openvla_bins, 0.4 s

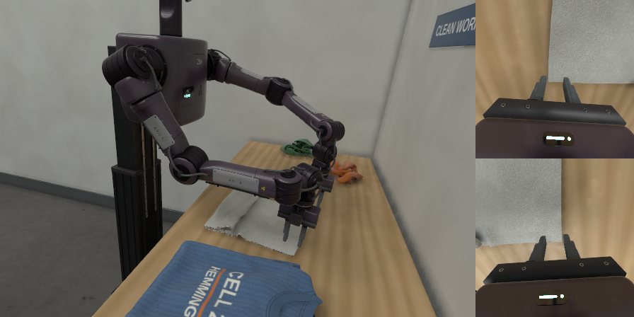R 166 243 871, -12 92 37, 90 26 -36, 34. L 279 168 1086, -11 92 37, -90 -25 35, 34. Base. Camera 1372, 7 -93 -36

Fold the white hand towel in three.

127 146 134 128 131 130 80 126 145 133 128 122 125 78 128 128 128
